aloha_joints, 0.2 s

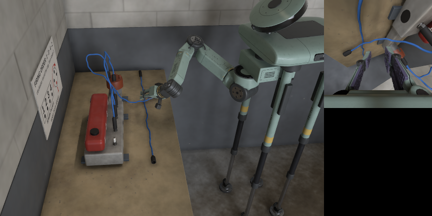R joints 63 111 -89 126 -118 109 -27, 701 -166 124, 37 -72 -59, 89 9 44, 36. Torso joints 580. Base. Camera 1009 1198 1091, -22 -77 -60, -96 27 2
[1.104, 1.929, -1.547, 2.193, -2.051, 1.908, -0.468, 0.30, 0.580, 0.000, 0.000, 0.000]

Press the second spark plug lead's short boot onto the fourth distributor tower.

[1.143, 1.933, -1.519, 2.139, -1.937, 1.906, -0.408, 0.30, 0.580, 0.000, 0.000, 0.000]
